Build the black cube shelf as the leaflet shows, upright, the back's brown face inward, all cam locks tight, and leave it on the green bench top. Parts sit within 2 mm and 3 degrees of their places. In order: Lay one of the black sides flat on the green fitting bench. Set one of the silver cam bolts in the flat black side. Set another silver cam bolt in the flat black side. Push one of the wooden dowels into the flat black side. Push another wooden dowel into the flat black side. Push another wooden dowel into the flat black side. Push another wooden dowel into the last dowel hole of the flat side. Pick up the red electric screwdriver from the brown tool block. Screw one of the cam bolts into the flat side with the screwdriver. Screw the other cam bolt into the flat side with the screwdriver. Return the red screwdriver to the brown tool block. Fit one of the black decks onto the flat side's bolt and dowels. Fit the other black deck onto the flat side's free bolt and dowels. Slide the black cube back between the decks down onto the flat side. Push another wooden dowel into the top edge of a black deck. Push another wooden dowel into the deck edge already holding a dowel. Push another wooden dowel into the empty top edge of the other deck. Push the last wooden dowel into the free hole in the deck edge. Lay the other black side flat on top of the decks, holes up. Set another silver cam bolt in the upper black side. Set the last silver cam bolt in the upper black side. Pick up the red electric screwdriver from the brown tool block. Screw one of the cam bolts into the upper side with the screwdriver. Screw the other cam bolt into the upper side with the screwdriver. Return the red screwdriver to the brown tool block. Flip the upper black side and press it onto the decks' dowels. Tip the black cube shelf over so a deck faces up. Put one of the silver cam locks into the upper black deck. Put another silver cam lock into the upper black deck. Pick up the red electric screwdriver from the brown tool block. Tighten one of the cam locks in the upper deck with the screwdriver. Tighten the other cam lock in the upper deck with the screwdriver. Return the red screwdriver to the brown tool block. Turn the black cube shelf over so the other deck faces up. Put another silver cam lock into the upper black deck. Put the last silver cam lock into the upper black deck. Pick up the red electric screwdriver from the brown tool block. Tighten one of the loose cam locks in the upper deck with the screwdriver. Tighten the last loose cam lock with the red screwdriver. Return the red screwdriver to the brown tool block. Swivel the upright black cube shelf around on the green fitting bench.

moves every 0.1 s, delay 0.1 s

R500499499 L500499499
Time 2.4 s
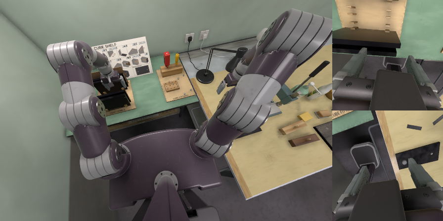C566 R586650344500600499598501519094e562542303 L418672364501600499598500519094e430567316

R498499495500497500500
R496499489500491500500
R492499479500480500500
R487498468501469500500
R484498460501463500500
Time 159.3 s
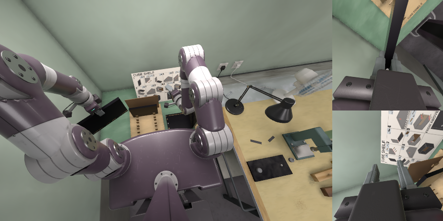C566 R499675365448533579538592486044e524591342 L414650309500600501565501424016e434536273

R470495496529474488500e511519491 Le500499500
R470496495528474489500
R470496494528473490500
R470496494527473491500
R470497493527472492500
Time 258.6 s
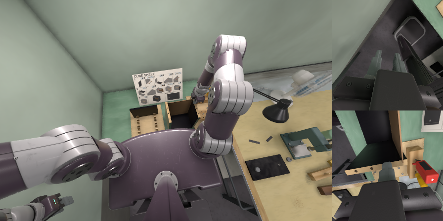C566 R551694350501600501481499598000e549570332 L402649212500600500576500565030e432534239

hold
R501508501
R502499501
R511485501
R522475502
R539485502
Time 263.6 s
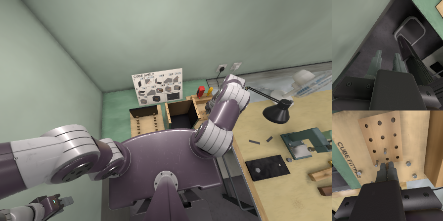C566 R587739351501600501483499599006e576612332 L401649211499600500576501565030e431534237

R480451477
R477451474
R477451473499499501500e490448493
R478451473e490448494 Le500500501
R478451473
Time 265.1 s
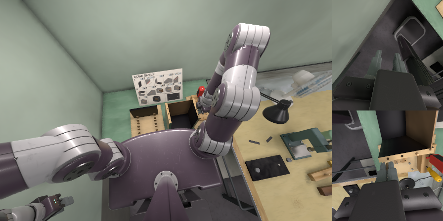C566 R554685327500600500481500598006e554558322 L401650211500600500576501565030e431535236

hold
R500504500
R500510501
R500516501
R501519501
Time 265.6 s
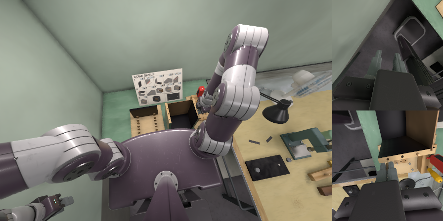C566 R555688328500600500481500598006e554562325 L401650212500600500576500565030e431535237

R501515500
R500509500500500500500
R500504499
hold
hold
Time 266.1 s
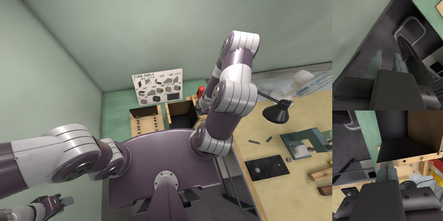C566 R555694328500600500481500598006e555567328 L401650212500600500576501565030e431535237

hold
hold
R500503500
R500505500
R500505500
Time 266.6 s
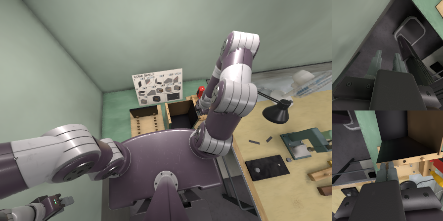C566 R555694328500600500481500598006e555567328 L401650212500600500576500565030e431535237

R500503500500500500513
hold
hold
hold
hold
R500494500
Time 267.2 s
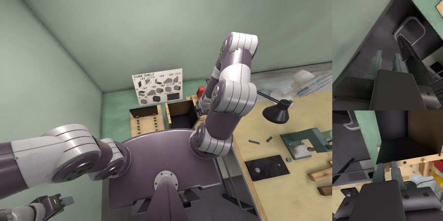C566 R554695327500600500481500598019e555568328 L401650211500600500576501565030e431535237

R500489500
R500487500
R500488499
R500492500
hold
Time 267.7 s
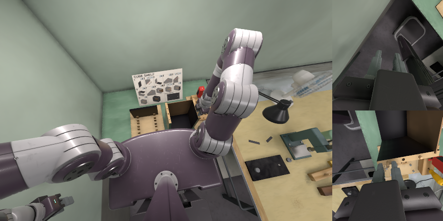C566 R554690327500600500481500598019e554563325 L401650212500600500576501565030e431535237

hold
R501500500500500500481
hold
hold
hold
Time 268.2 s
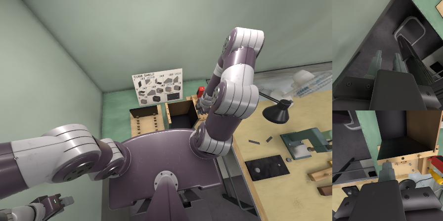C566 R555690327500600500481500598000e554563325 L401650212500600500576501565030e431535237

R500500500
R500505500
R500511500
R500513500
R500512500
R500514500
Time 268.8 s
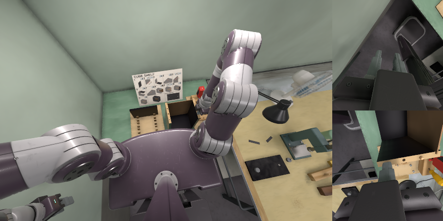C566 R555693328501600501481500598000e555566328 L402650212500600500576500565030e431535237

R500516501
R501518501499500501500
R501518501
hold
hold
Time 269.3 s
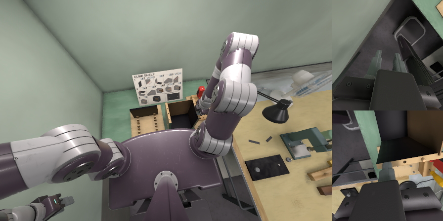C566 R555695329500600501481499598000e556568330 L402650212500600500576500565030e432535238

hold
hold
hold
R501510501 L499497510500503500500
R501504501 L495497519500508500500
R501493501 L489498533500516500500
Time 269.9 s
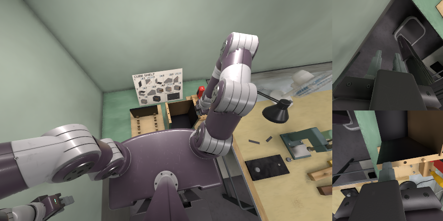C566 R555695328500600501481499598000e556568330 L401650214500600500578500563030e432535239

R501482501 L483499545500523500500
R500479500 L480500554500529500500
R499484498 L480502558501531501500
R499492499 L486503561501532501500
R500497500 L493504563502533500500
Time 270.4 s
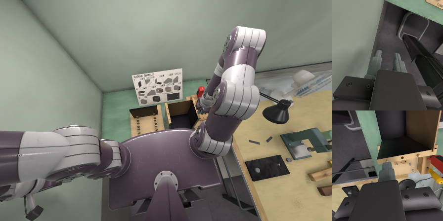C566 R554688327500600500481500598000e554560324 L392650238500600498598501521030e429535248

L500504565502533500500
L506506566502532500500
L512508565502532500500
L516511562502531500500
L521514560502531499500
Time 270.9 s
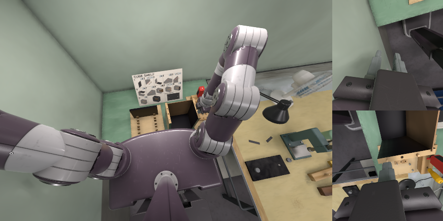C566 R554687327500600500481500598000e554560323 L394653271499600497593500463030e426536261

L526516557503530499500
L531519553503529499500
L536522548502527499500
L542526540502524499500
L547529532502522499514
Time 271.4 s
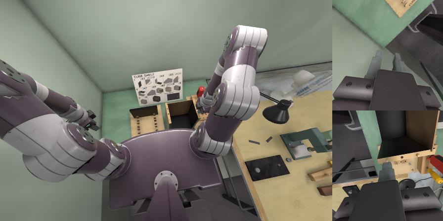C566 R554687327500600500481500598000e554560323 L409663298499600498563499422030e427543280

L550531526502519499500
L552532523502517499500
L552533521502515499500
L553533520501514498500
L553533519501512498500
